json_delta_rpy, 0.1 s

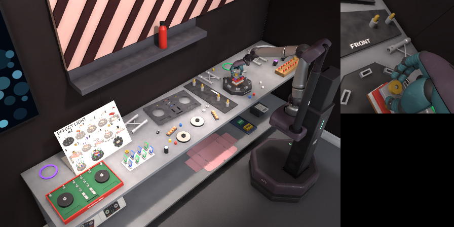R 539 93 140, -1 -1 -100, 88 47 -1, 34, tips 15 23 125, 24 71 125, 6 72 125, -10 40 66, -22 39 59. Base. Camera -721 1803 1588, 57 -48 -67, -64 -77 -1

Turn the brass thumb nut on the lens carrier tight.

{"arm": {"rotation": {"roll": 0.1, "pitch": 0.1, "yaw": 10.8}}}
